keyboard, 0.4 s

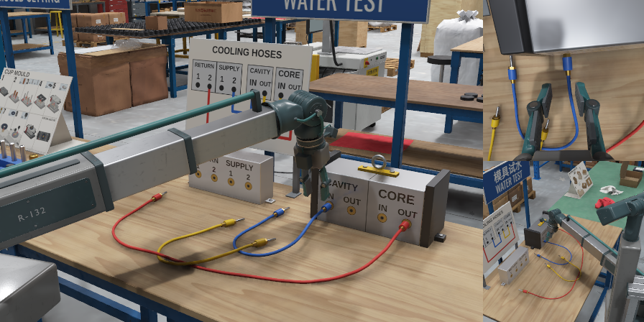R 179 505 1261, 15 97 20, 80 0 -61, 36. Base. Camera 610, 0 32 95, 100 1 0

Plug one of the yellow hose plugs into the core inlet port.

> a78 f13 s47 e10
